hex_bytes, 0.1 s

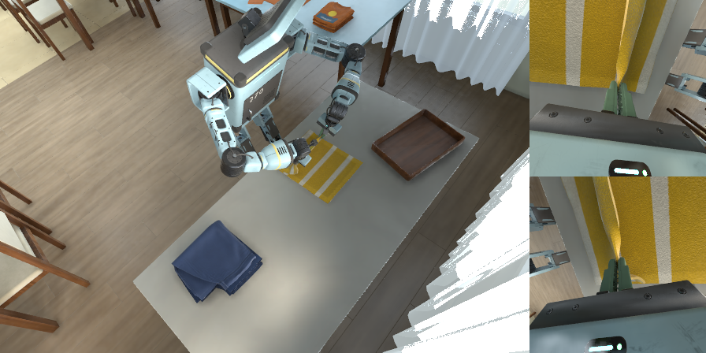R 15 1333 919, -7 93 35, 72 29 -63, 4. L 147 1333 1064, -31 95 9, -71 -30 64, 4. Base. Camera 1404, -9 84 53, 99 11 0

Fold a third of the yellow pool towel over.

7F185784C810809800F537F67A984C7F1801802F55800800800
